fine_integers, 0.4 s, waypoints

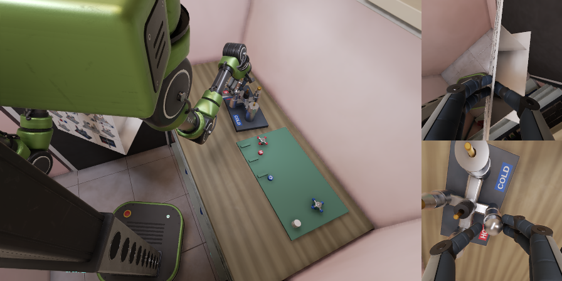R 605 -471 992, 0 1 -100, -64 76 1, 34, tips 0 -25 145, 12 26 146, -12 26 146. L 406 223 1072, -4 29 -96, 94 -32 -13, 0, tips 0 7 144, 12 -6 146, -12 -7 146. Base. Camera -175 -321 1671, 56 -4 -82, 5 -100 8
60494,-47098,99228,10774,-29504,-111,3360,0,-2469,14479,1151,2557,14633,-1151,2646,14629,40569,22318,107200,-23573,-16491,-1963,0,0,727,14446,1151,-613,14557,-1152,-679,14581,0,0,0

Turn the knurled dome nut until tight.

60462,-47159,99207,10768,-29500,-101,2345,0,-2007,14490,1152,1966,14641,-1151,2016,14602,40565,22302,107314,-23580,-16498,-1976,0,0,-1735,12991,1152,1593,13254,-1152,1662,13236,13,-6,0
